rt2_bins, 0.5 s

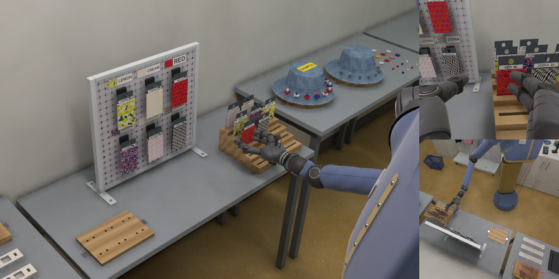R 613 -896 907, 89 -45 -5, -46 -88 -12, 85, tips 0 -55 177, 15 53 178, -15 53 178. Base. Camera 221 834 2076, 26 -79 -56, -94 -34 5

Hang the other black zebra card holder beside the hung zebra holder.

0 87 46 115 128 128 128 112 128 128 128 128 128 128 128 128 128 128 128 128
